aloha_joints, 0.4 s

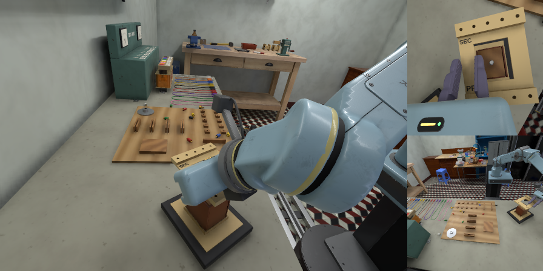R joints -22 63 7 49 146 -84 127, 773 165 153, 42 -62 -67, -83 -56 0, 22. Torso joints 502. Base. Camera 811 421 377, -11 -85 -51, -99 7 9
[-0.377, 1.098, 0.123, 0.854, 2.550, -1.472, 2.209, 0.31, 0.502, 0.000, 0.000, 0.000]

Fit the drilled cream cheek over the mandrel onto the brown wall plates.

[-0.358, 1.076, 0.128, 0.921, 2.527, -1.387, 2.230, 0.00, 0.502, 0.000, 0.000, 0.000]
